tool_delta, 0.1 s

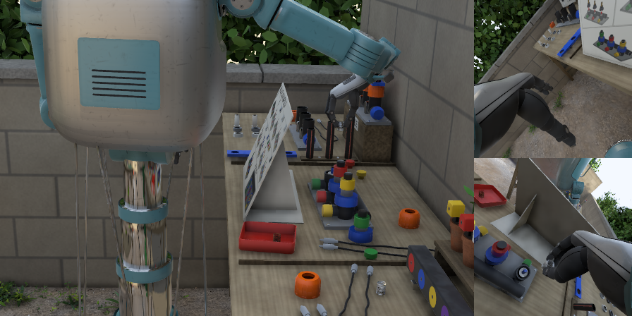R 305 461 1776, 0 100 0, -100 0 2, 10, tips 16 35 124, 22 62 125, 4 58 125. L -152 576 1810, 0 100 0, -13 0 -99, 96, tips 15 12 123, 21 -106 124, 4 -106 125. Base. Camera 670, 1 31 95, 100 -2 0

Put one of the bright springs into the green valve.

R505507545500500498490t501510497i499492497m500498499 L500500500
